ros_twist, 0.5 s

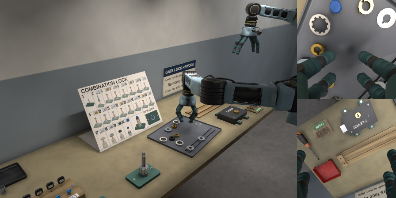R 471 -199 379, 0 0 -100, 44 90 0, 112, tips 19 -66 131, 19 66 131, -19 66 131, -19 -66 131. L 538 214 70, -1 0 -100, -78 -62 0, 31, tips 19 24 131, 19 -23 131, -19 -24 131, -19 24 131. Base. Camera -143 1153 660, 66 -64 -39, -69 -72 2

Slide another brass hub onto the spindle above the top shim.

right_twist: {linear: {x: 0.000, y: -0.001, z: 0.000}, angular: {x: 0.00, y: 0.00, z: 0.00}}
right_gripper: {position: 0.112}
right_thumb: {thumb_x: 0.000, thumb_y: 0.000, thumb_z: 0.000}
right_index: {index_x: 0.000, index_y: 0.000, index_z: 0.000}
right_middle: {middle_x: 0.000, middle_y: 0.000, middle_z: 0.000}
right_ring: {ring_x: 0.000, ring_y: 0.000, ring_z: 0.000}
left_twist: {linear: {x: 0.024, y: -0.085, z: -0.033}, angular: {x: 0.00, y: 0.00, z: -0.07}}
left_gripper: {position: 0.032}
left_thumb: {thumb_x: 0.000, thumb_y: 0.000, thumb_z: 0.000}
left_index: {index_x: 0.000, index_y: 0.000, index_z: 0.000}
left_middle: {middle_x: 0.000, middle_y: 0.000, middle_z: 0.000}
left_ring: {ring_x: 0.000, ring_y: 0.000, ring_z: 0.000}
cmd_vel: {linear: {x: 0.000, y: 0.000}, angular: {z: 0.000}}
